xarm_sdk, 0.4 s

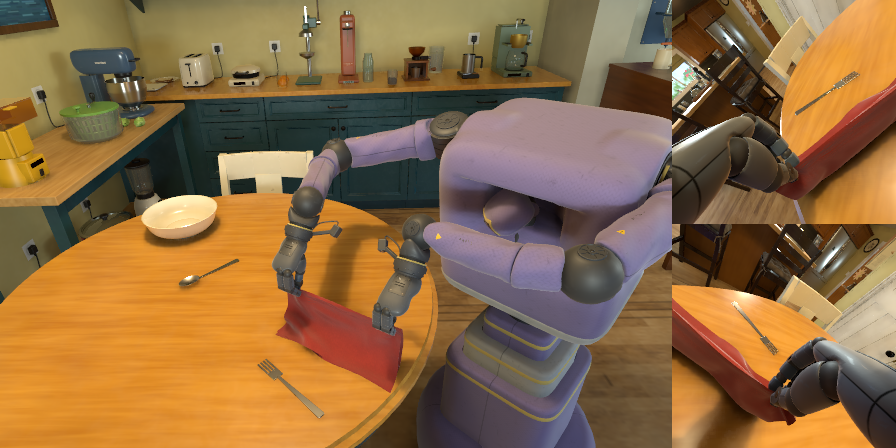R 581 -321 99, -1 0 -100, 97 22 -1, 0, tips 16 32 106, 26 42 107, 7 42 107. L 527 -90 98, 0 0 -100, -97 -23 0, 0, tips 17 -32 106, 26 -42 107, 7 -42 107. Camera 1027 314 699, -59 -64 -49, -72 69 -4
right.set_servo_cartesian([580.6, -321.5, 98.5, -179.2, -0.2, 102.9])
right.set_gripper_position(0)
right.move_thumb(16.5, 31.9, 106.4)
right.move_index(26.3, 41.8, 106.6)
right.move_middle(7.2, 41.9, 106.7)
left.set_servo_cartesian([526.9, -89.8, 98.1, 179.9, 0.0, -76.6])
left.set_gripper_position(0)
left.move_thumb(17.0, -32.2, 106.3)
left.move_index(26.3, -41.6, 106.5)
left.move_middle(7.2, -41.6, 106.5)

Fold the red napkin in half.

right.set_servo_cartesian([529.5, -333.8, 55.9, -179.1, -0.2, 102.8])
right.move_thumb(22.3, 70.2, 84.2)
right.move_index(26.3, 18.1, 89.3)
right.move_middle(7.2, 28.1, 98.3)
left.set_servo_cartesian([476.2, -101.3, 54.6, 179.8, 0.1, -76.6])
left.set_gripper_position(6)
left.move_thumb(21.7, -69.9, 84.2)
left.move_index(26.3, -18.2, 89.7)
left.move_middle(7.2, -27.8, 98.4)
